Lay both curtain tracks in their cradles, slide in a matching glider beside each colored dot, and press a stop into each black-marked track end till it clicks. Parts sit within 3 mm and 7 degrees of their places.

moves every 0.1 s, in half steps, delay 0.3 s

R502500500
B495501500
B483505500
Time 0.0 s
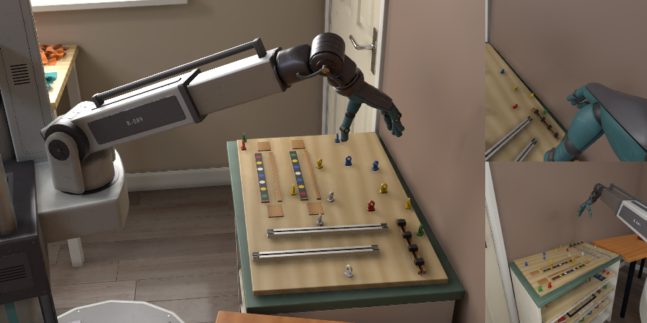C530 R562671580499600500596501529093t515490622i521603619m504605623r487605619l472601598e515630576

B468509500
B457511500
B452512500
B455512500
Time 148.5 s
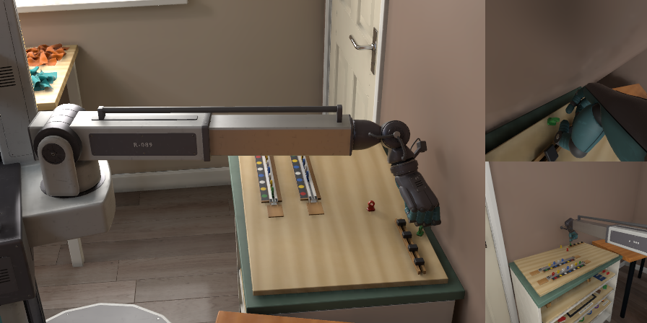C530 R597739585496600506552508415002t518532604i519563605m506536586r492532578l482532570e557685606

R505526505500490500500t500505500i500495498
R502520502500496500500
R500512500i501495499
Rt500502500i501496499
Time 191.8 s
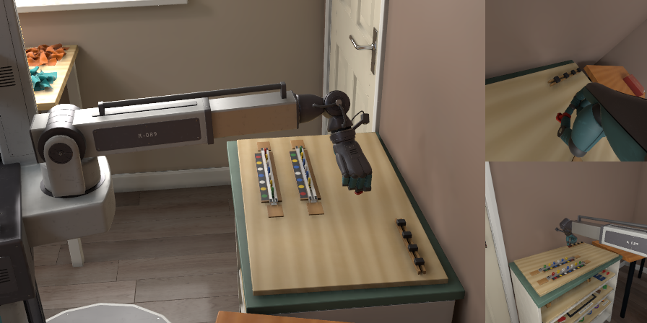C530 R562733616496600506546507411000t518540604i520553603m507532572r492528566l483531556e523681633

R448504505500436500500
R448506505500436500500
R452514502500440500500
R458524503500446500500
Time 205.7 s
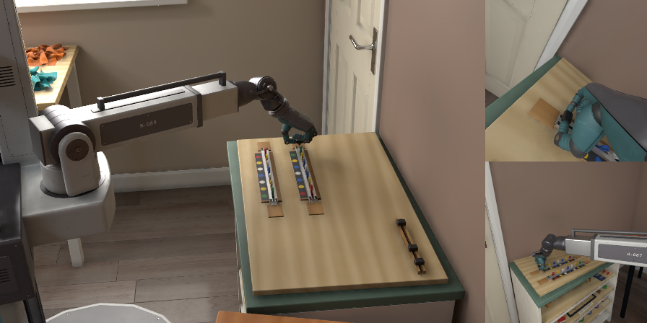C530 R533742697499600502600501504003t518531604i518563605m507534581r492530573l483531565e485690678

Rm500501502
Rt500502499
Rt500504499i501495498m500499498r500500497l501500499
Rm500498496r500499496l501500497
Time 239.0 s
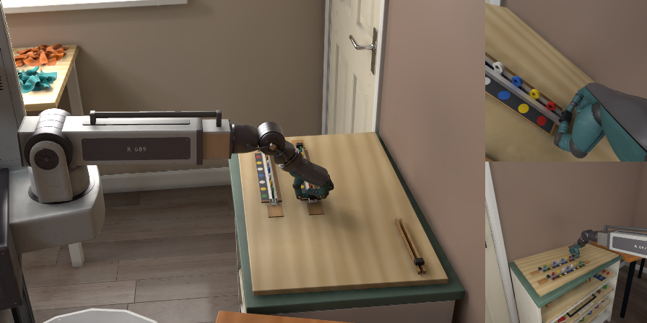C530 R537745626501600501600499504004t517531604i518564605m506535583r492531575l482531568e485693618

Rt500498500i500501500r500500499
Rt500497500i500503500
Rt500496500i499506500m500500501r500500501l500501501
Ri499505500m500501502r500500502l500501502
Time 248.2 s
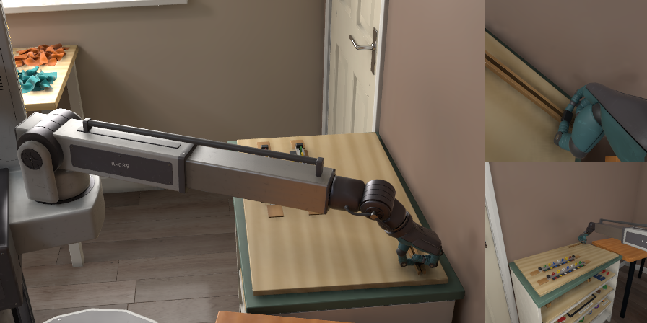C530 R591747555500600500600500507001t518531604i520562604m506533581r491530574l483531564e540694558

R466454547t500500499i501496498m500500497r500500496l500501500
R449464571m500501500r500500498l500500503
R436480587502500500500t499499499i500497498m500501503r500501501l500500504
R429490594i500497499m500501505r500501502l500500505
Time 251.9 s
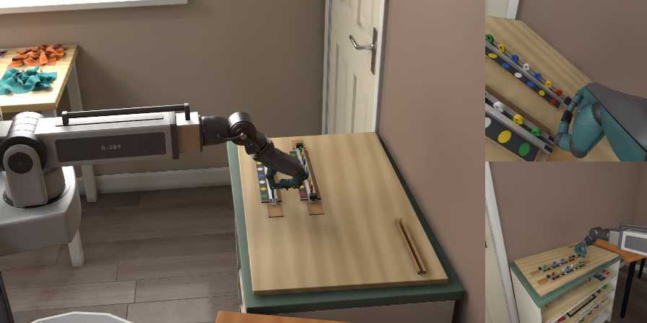C530 R517737626501600502600498506004t517531604i518563605m507535584r491531576l482532568e464686617

hold
hold
hold
hold
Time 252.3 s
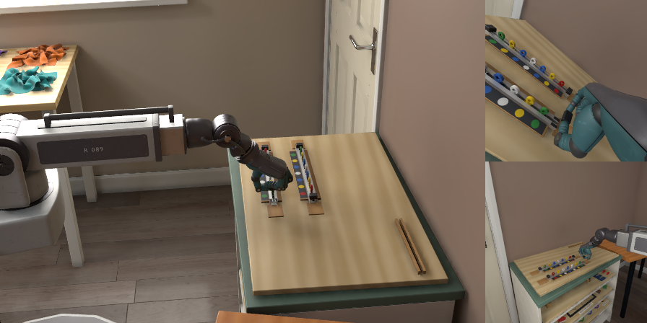C530 R511737624501600502600499506004t517531604i518563605m507535584r491531576l482532568e458687615

hold
R502508502
R503516506
R501522504
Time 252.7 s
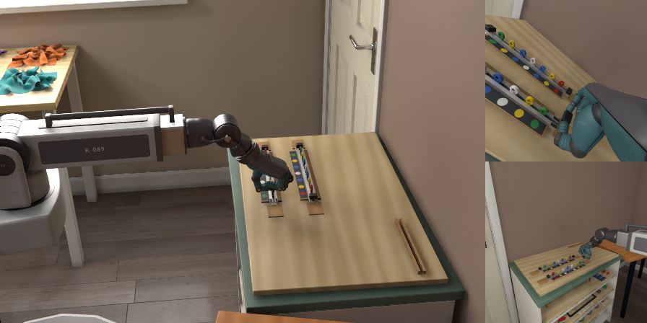C530 R511737624501600502600498506004t517531604i518563605m507535584r491531576l482532568e458686615

R500526500
R502520500
hold
hold
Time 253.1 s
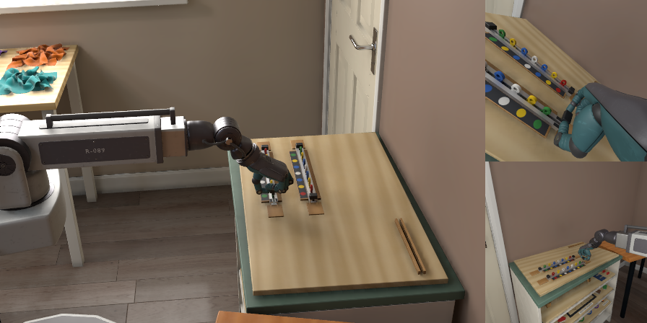C530 R511740625501600502600498505004t517531604i518563605m507535584r491531576l482532568e458689616

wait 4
R502506500500498502500
R502512500
R502516498500498502500
R502516498t500499500
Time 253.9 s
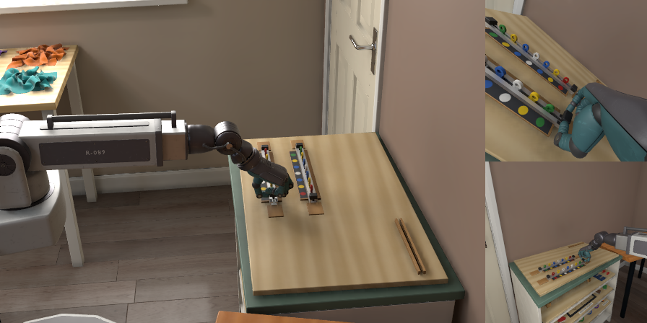C530 R511742625501600502600498506004t517531604i518563605m507535584r491531576l482532568e458691616

R502510500500500502500t500499500i500499500
Ri500501500
hold
Rt500499500i500501500
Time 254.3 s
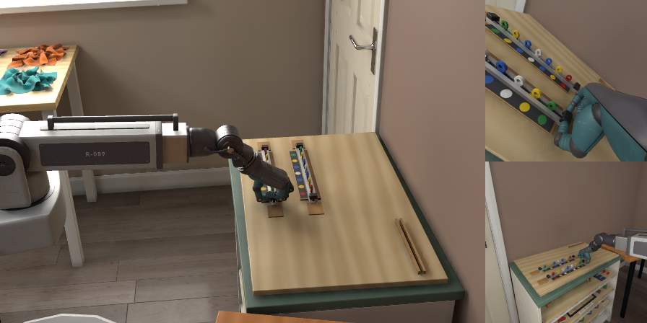C530 R511745625500600502600500507004t517530604i518563605m507535584r491531576l482532568e459693615

Ri500501500
Rt500497500i500503500
Rt499495500i499506500m500500501r500500501l500500501
Rt500497500m500501502l500500502
Rr500500502
R502498498m500501502l501501502
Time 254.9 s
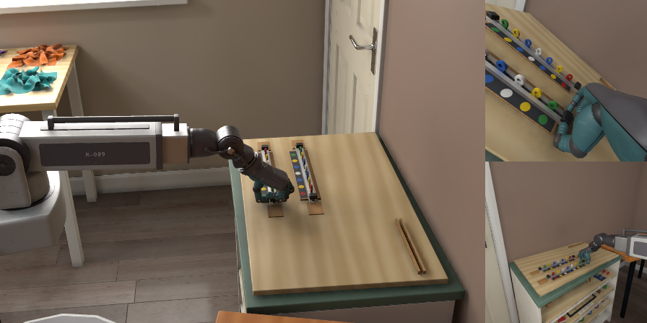C530 R511746625499600502600500507007t518528604i518565605m507535584r491531576l482532568e459693615

R502494498
R500488500
R498482500
R496480499
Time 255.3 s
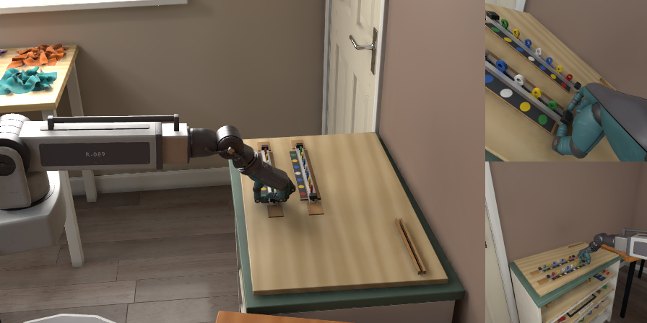C530 R511746625499600502600500507013t518525604i517571606m507536586r491531578l482532569e459693615

R486486498l500500501
R475492497
R477498497
R486500498
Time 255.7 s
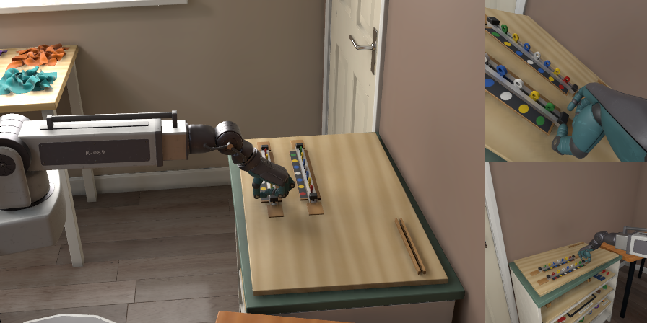C530 R510742624500600502600500507013t518525604i517571606m507536587r491531578l482532570e458690615

R494500499
hold
hold
hold
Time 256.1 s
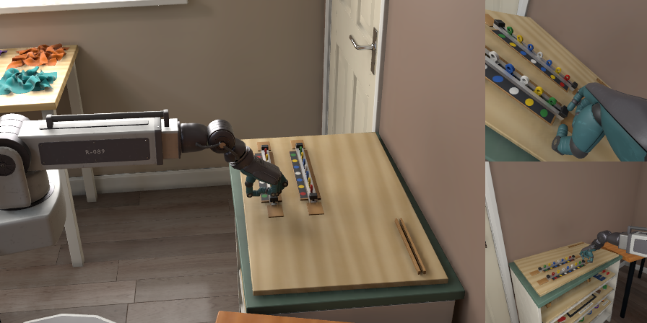C530 R506741624500600502600500507013t518525604i517571606m507536587r491531578l482532570e454689614

hold
R502508500
R502516500
R502522500
R500528500
R500532500
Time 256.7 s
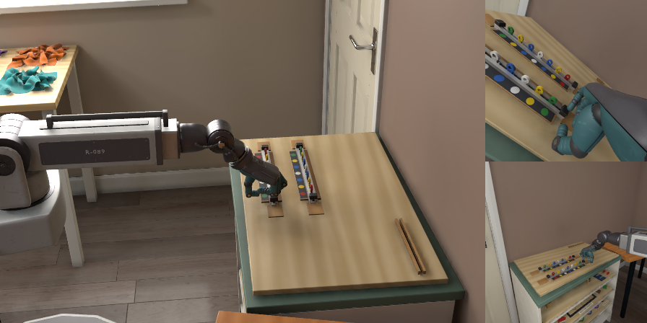C530 R505741624499600502600500507013t518525604i517571606m507536587r491531578l482532570e454689614

R498534500
R498532500i499502506
R496528501i499503508
R496516501499498506500i498504510
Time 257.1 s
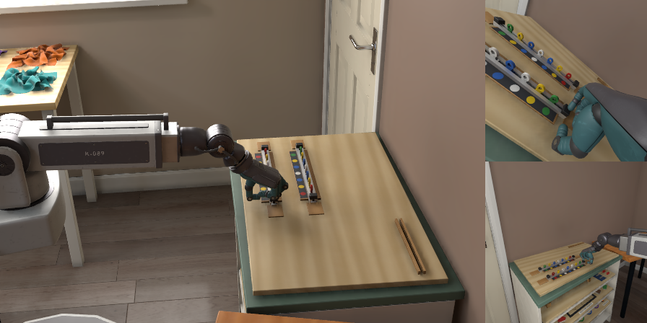C530 R506744624501600503600498507012t518525604i518569601m507536587r491531578l482532570e454692614

R494502501i498505511
R496494501
R498488500i499505507
R500492500
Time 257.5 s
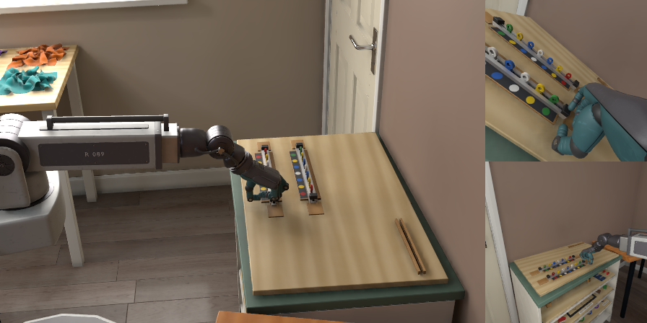C530 R506744624502600503600498507012t518525604i518568601m507536587r491531578l482532570e454692614

Ri500502500
Ri500499496
Ri501498495
Ri501498496
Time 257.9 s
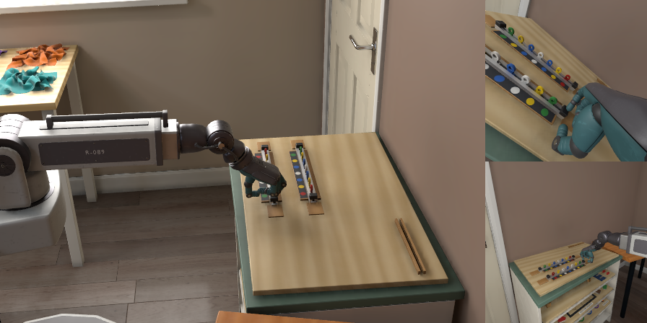C530 R505741624500600503600500507014t517525604i517573611m507536587r491531578l482532570e453689614

hold
Ri500499499
hold
R500498500
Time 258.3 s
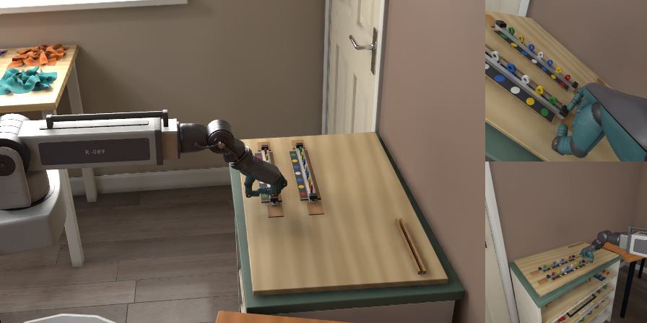C530 R505741624499600502600500507014t518525604i518571606m507536587r491531578l482532570e454689614

R500490500
R502478498
R502456498
R501436496t499498500i499502500
R503420490498502500500t499495501i499505500
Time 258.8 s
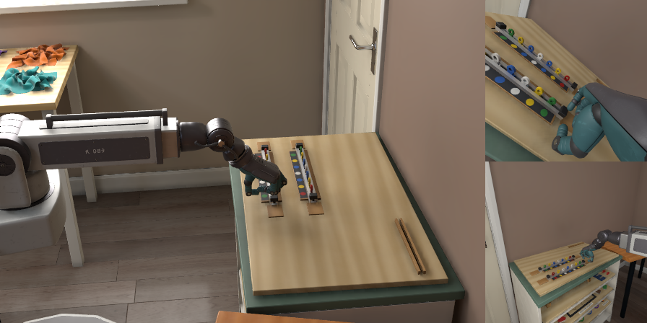C530 R505739624499600502600500507013t518525604i517570605m507536587r491531578l482532570e453688614

R504412483t499492502i499508500
R503416479498502500500t499492503i499508502
R503430477t499495502
R504452483498500500500
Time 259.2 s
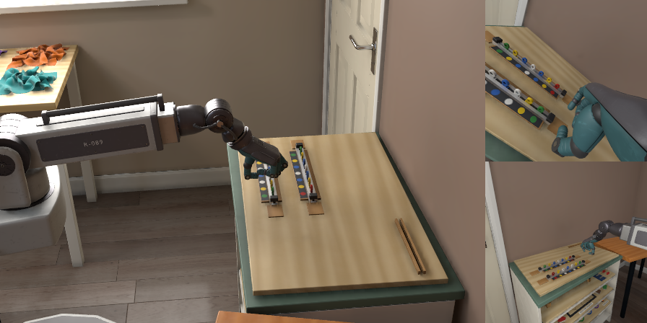C530 R505724622499600502600500507018t517522605i517574605m507536587r491531578l482532570e454677614

R503472490
R501488494
hold
hold
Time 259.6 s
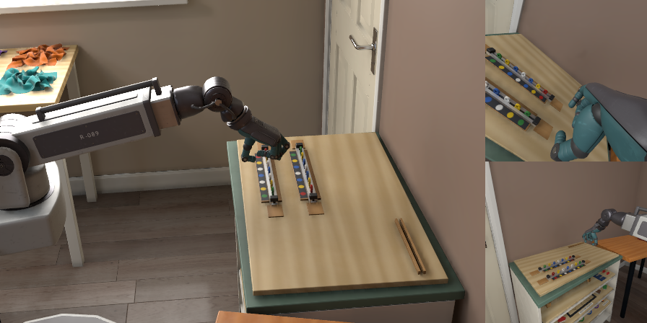C530 R506710618500600500600500506028t516516607i516580607m507536587r491531578l482532570e454665611

hold
hold
hold
hold
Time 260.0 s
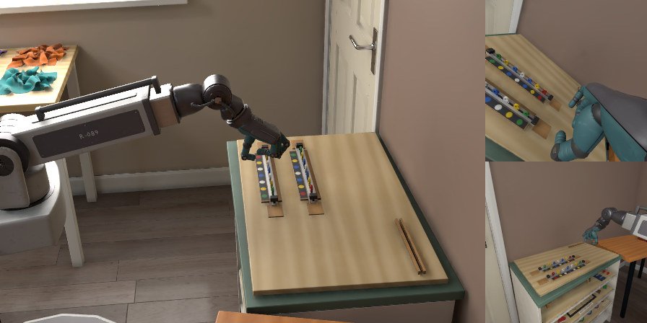C530 R506709618500600500600500506028t516516607i516580607m507536587r491531578l482532570e454663610

hold
hold
hold
hold
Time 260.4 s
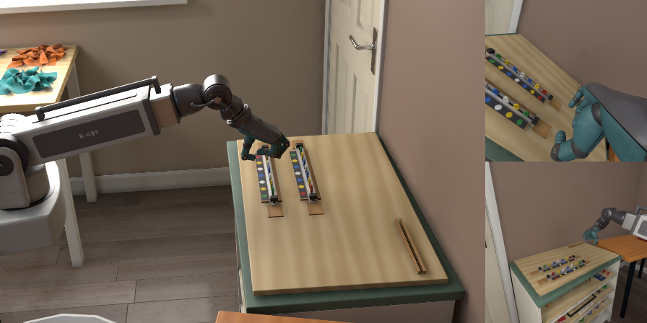C530 R506709618500600500600500506028t516516607i516580607m507536587r491531578l482532570e454663610

done
